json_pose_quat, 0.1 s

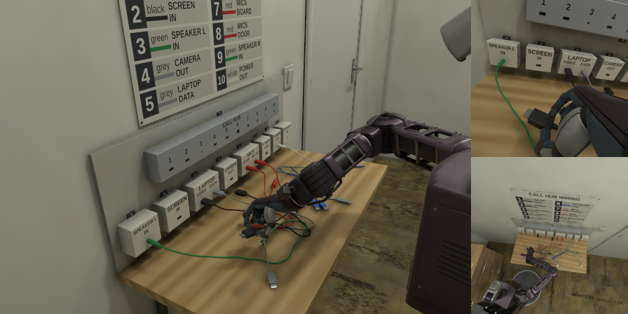R 466 51 931, 5 50 -87, 100 -8 1, 9, tips 15 24 90, 16 53 91, 6 38 53, -9 36 47, -18 36 43. Base. Camera -36 512 1422, 70 -59 -40, -66 -75 -5
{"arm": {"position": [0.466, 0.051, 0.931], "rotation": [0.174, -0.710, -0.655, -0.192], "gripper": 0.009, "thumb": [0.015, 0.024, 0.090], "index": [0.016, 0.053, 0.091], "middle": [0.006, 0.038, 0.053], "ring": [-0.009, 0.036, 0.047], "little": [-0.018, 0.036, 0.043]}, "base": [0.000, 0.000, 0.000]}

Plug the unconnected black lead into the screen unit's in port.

{"arm": {"position": [0.467, 0.052, 0.931], "rotation": [0.174, -0.710, -0.655, -0.191], "gripper": 0.000, "thumb": [0.016, 0.032, 0.086], "index": [0.017, 0.044, 0.086], "middle": [0.006, 0.037, 0.053], "ring": [-0.009, 0.035, 0.047]}, "base": [0.013, 0.056, -0.077]}
